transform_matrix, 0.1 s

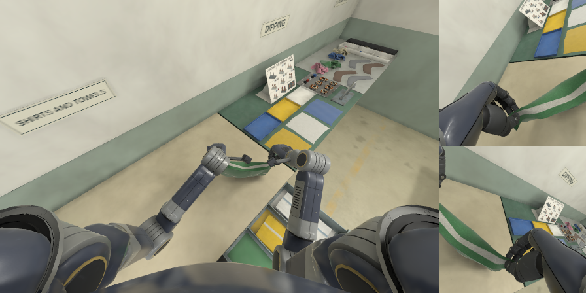R 435 -239 1104, 3 4 -100, 100 9 3, 1, tips 17 39 124, 21 56 125, 4 55 125, -13 50 122, -28 52 109. L 442 -5 1102, 3 0 -100, -100 1 -3, 2, tips 16 -42 122, 20 -59 125, 4 -59 125, -12 -54 122, -27 -57 109. Base. Head 0 54. Camera 106 -1 1684, 58 0 -81, 0 -100 0
right matrix: -0.089 0.996 0.030 0.435 0.995 0.088 0.041 -0.239 0.039 0.033 -0.999 1.104; gripper: 0.001; thumb: 0.017 0.039 0.124; index: 0.021 0.056 0.125; middle: 0.004 0.055 0.125; ring: -0.013 0.050 0.122; little: -0.028 0.052 0.109
left matrix: -0.009 -1.000 0.025 0.442 -1.000 0.009 -0.001 -0.005 0.001 -0.025 -1.000 1.102; gripper: 0.002; thumb: 0.016 -0.042 0.122; index: 0.020 -0.059 0.125; middle: 0.004 -0.059 0.125; ring: -0.012 -0.054 0.122; little: -0.027 -0.057 0.109
base: 0.000 0.000 0.000
head: 0.000 0.950

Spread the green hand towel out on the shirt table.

right matrix: -0.073 0.996 0.055 0.437 0.997 0.072 0.024 -0.223 0.019 0.057 -0.998 1.133; gripper: 0.000; thumb: 0.017 0.054 0.117; index: 0.020 0.045 0.121; middle: 0.004 0.051 0.123
left matrix: -0.044 -0.998 0.050 0.440 -0.999 0.044 -0.002 0.017 0.000 -0.050 -0.999 1.132; gripper: 0.000; thumb: 0.017 -0.053 0.118; index: 0.020 -0.050 0.122; middle: 0.004 -0.055 0.123; ring: -0.012 -0.055 0.122
head: 0.002 0.950
